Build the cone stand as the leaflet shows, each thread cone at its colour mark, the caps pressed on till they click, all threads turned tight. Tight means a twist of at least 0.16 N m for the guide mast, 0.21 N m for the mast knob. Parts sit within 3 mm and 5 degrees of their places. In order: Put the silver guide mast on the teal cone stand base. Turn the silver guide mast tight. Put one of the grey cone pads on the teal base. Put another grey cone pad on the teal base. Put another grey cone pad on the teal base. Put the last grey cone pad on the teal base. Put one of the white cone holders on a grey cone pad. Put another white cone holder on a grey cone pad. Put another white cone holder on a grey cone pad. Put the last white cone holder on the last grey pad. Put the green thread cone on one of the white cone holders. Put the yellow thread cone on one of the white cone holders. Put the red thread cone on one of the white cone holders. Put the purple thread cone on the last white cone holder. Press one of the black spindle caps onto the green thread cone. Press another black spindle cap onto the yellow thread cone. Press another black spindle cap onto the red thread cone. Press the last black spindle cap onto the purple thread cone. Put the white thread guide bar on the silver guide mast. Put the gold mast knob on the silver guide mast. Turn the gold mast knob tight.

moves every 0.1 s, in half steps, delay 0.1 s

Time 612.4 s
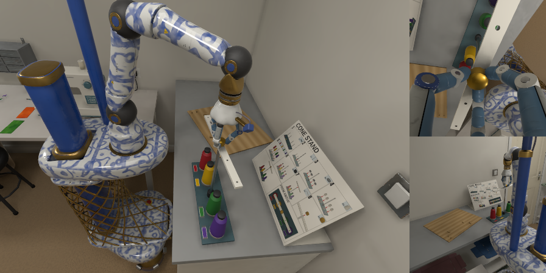C541 R522602367500600500401500511024t500480646i517511646m483510646e451530405

R500498500500512500500
Ri487493493m514491492
hold
R500498500500498500500t500505498i493496497m507495497
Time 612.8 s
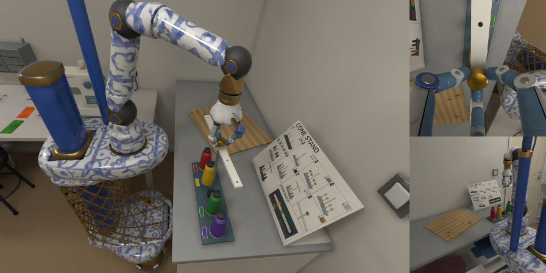C541 R522602367500600500402500522024t500480646i517511646m483509646e451531405

R501498501500496500500t500501500i500500501m500500501
R500498500500472500500t500499500i501501500m499500500
R500498500500430500500t500498500m499501500
R500500500500400500500t500498499i501500499m499501499
